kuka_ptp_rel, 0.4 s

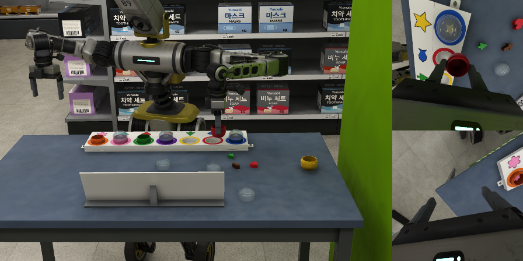R joints 143 77 -126 122 -72 98 -135, 331 -329 173, 0 0 -100, 4 100 0, 110. L joints 98 91 -92 131 93 -95 -33, 296 352 91, 0 1 -100, 96 28 0, 53. Torso joints 371. Base. Camera 1926 822 779, -88 -30 -38, -31 95 -2

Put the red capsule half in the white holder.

R: PTP_REL {A1 0.03, A2 0.05, A3 0.01, A4 0.04, A5 -0.01, A6 0.03, A7 0.01}
L: PTP_REL {A1 -2.60, A2 0.93, A3 -1.21, A4 7.17, A5 -2.41, A6 2.98, A7 6.10}
L: GRIP(49.4)
